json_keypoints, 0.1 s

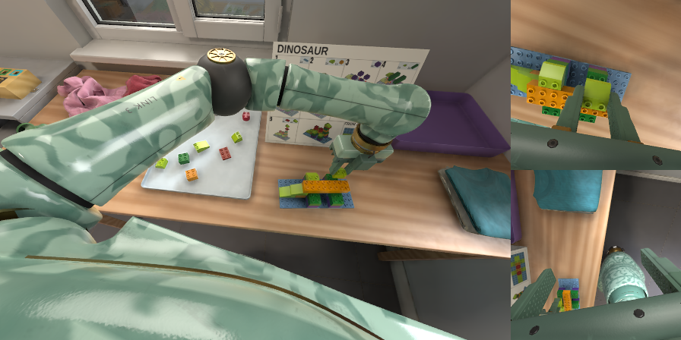R 417 -488 356, 0 0 -100, -85 -53 0, 110. L 464 -132 98, 0 1 -100, 31 -95 -1, 31. Base. Camera 175 20 508, 46 15 -87, 31 -95 0
{"right": {"points": [416.9, -487.7, 475.9, 472.0, -453.5, 355.8, 362.0, -522.8, 356.0]}, "left": {"points": [464.4, -133.0, 218.0, 471.9, -156.1, 97.8, 456.4, -108.0, 98.2]}, "base": [0.0, 0.0, 0.000]}

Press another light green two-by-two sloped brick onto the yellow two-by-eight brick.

{"right": {"points": [416.7, -487.5, 476.0, 471.8, -453.2, 356.0, 361.8, -522.5, 356.1]}, "left": {"points": [464.7, -132.9, 216.7, 468.0, -141.7, 96.6, 461.9, -122.7, 96.7]}, "base": [0.1, 0.0, 0.000]}
